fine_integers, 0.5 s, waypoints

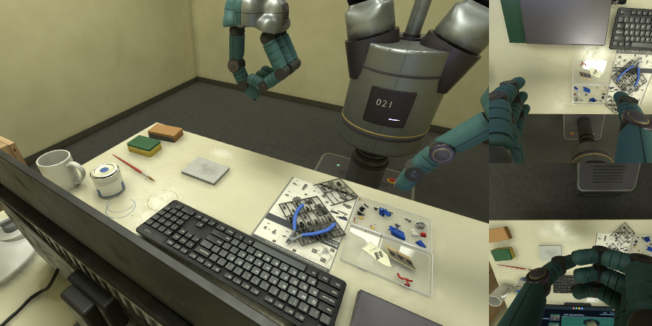R 629 -332 251, 0 0 -100, 0 100 0, 0, tips 0 2 230, 37 15 178, 0 19 179, -37 15 178. L 772 175 208, 0 0 -100, 0 -100 0, 202, tips 0 120 232, 37 -117 234, 0 -117 234, -37 -117 234. Camera 1255 -23 518, -72 -38 -59, -48 88 1
62885,-33199,25142,4,-31399,-26,0,0,233,22952,3685,1537,17806,0,1905,17911,-3685,1537,17806,77171,17461,20793,-31405,0,33,20170,0,11957,23179,3685,-11692,23447,0,-11692,23447,-3685,-11692,23447

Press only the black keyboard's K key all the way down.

65747,-31600,24957,143,-31921,111,0,0,-164,23114,3685,1752,17288,0,1938,17414,-3685,1752,17288,77184,17458,20792,-31415,-11,12,20170,0,11957,23179,3685,-11692,23447,0,-11692,23447,-3685,-11692,23447
